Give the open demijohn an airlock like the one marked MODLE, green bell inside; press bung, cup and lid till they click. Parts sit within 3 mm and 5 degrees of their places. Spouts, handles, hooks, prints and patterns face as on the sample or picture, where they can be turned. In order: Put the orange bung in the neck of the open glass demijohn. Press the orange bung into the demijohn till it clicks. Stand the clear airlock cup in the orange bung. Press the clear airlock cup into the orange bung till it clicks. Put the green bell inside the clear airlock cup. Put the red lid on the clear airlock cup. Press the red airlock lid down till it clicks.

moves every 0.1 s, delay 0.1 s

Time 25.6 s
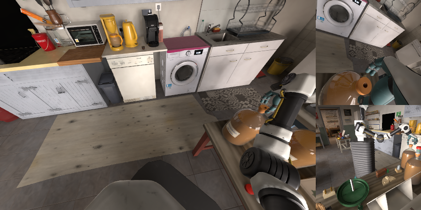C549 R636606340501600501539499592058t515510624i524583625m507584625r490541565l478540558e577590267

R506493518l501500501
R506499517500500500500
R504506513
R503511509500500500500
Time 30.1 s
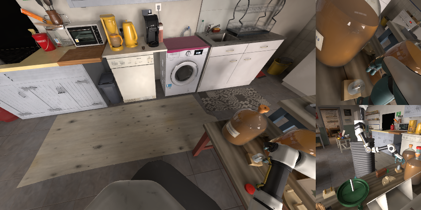C549 R645659295500600500566500575064t515507625i524586625m507586625r490540566l479540559e570626226

hold
R500498500
R500497500
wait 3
R499508501t500504500i500494500m500495500
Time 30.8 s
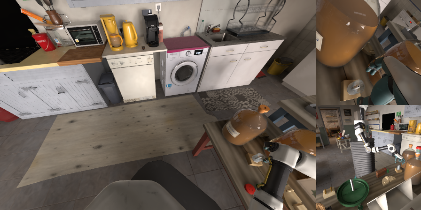C549 R645659296500600500566500575064t515507625i524586625m507586625r490540566l479540559e570626226

R500517501
R499525501t500504500i500495500m500495500
R499525501t500504500i500495500m500495500
R498521500t500504500i500495500m500495500
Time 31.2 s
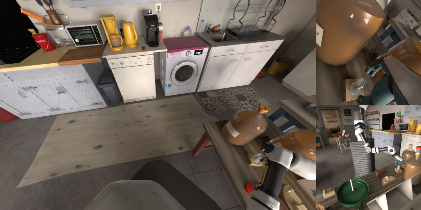C549 R645668296500600500566500575053t515512625i524579625m506580625r490540566l479540559e569626226

R499513499t500504500i500495500m500495500
R499505499t500504500i500495500m500495500
Rt500504500i500495500m500495500
Rt500504500i500495500m500495500
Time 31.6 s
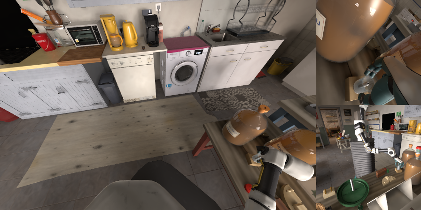C549 R645672296500600500566500575041t515517625i524572625m506573625r490540566l479540559e569626226

Rt500505500i500495500m500495500
Rt500505500i500495500m500495500
Rt500505500i500495500m500495500
Rt500502500i499499500m500499500
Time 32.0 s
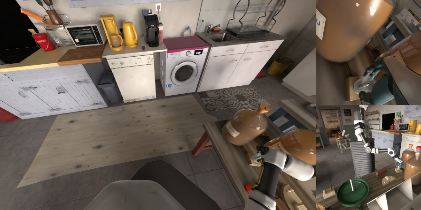C549 R645671296500600500566500575033t515520625i524567626m506568626r490540566l479540559e569626226

Rt500508498i499498499m500498499r500500499
Rt501514497i499495499m500495498r500500497l500500498
Rt501517496i499492498m499493497
Rm499492497r500500497l501500497
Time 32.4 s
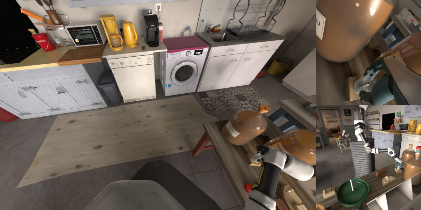C549 R645671296500600500566500575031t515522624i524568626m506568625r490540564l479540558e569626226

Rt501516497i499491498m500491497r500500497
Rr500500497l501501498
R499494500r500500497l500500498
R499488500
